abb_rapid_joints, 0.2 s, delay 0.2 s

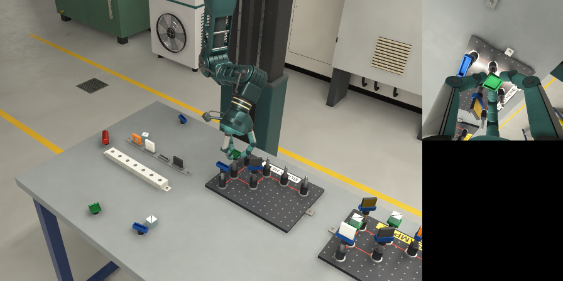R joints -66 -16 127 -36 -92 -121, 230 179 960, 0 0 -100, -100 0 0, 30, tips 0 -21 152, 20 12 152, -22 13 152. Torso joints 832. Base. Camera 1097 783 1768, -63 -51 -59, -64 77 2
MoveAbsJ [-65.9,-16.1,127.4,-35.9,-92.0,-121.5], vmax, fine, tool0;
g_MoveTo 29.7;
Set_thumb [0.0,-20.5,152.1];
Set_index [20.2,11.6,152.2];
Set_middle [-22.2,12.8,151.9];
Set_torso [832.0];
Set_base [0.0,0.0,0.0];

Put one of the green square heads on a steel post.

MoveAbsJ [-66.0,-16.5,125.4,-35.9,-90.0,-119.9], vmax, fine, tool0;
g_MoveTo 14.6;
Set_thumb [0.0,-16.4,150.6];
Set_index [10.3,8.7,148.9];
Set_middle [-12.1,9.8,148.0];
Set_base [0.1,0.0,0.0];
